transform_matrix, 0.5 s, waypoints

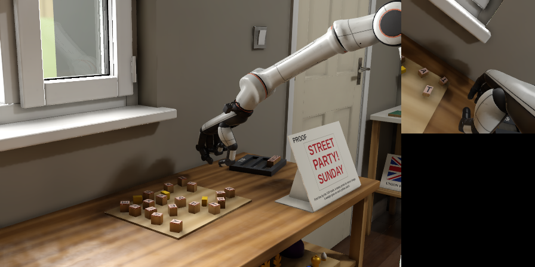R 738 -144 806, -1 1 -100, 95 -31 -2, 12, tips 24 42 155, 25 90 156, 9 62 105, -14 57 94, -30 56 84. Base. Camera 179 1162 1218, 42 -88 -21, -90 -43 1
matrix: 0.313 0.950 -0.013 0.738 0.950 -0.313 0.010 -0.144 0.005 -0.015 -1.000 0.806; gripper: 0.012; thumb: 0.024 0.042 0.155; index: 0.025 0.090 0.156; middle: 0.009 0.062 0.105; ring: -0.014 0.057 0.094; little: -0.030 0.056 0.084
base: 0.000 0.000 0.000

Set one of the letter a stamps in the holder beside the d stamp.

matrix: 0.469 0.883 -0.003 0.804 0.883 -0.469 -0.006 -0.007 -0.007 0.000 -1.000 0.801; thumb: 0.024 0.043 0.155; index: 0.024 0.091 0.157
